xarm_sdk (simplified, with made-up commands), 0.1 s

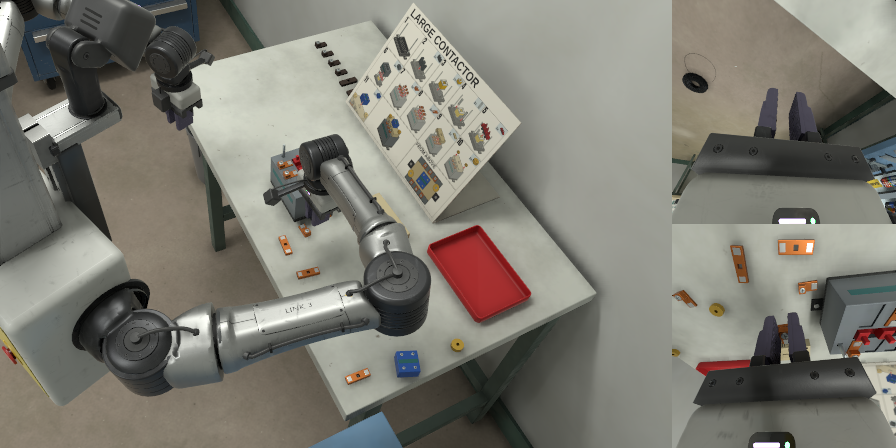R 502 -142 111, -1 0 -100, 24 97 -1, 13. L 430 198 175, 0 0 -100, 2 -100 0, 18. Base. Camera -124 -655 1188, 48 35 -81, 69 -72 9
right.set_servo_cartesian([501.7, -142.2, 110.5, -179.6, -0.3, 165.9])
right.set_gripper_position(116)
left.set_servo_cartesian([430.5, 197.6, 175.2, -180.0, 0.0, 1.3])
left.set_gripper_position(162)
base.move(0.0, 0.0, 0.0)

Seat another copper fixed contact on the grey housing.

right.set_servo_cartesian([514.3, -84.8, 122.5, -179.9, 0.2, 163.4])
right.set_gripper_position(62)
left.set_servo_cartesian([430.5, 197.9, 175.1, -180.0, 0.0, 1.3])
base.move(0.2, 0.1, 0.0)
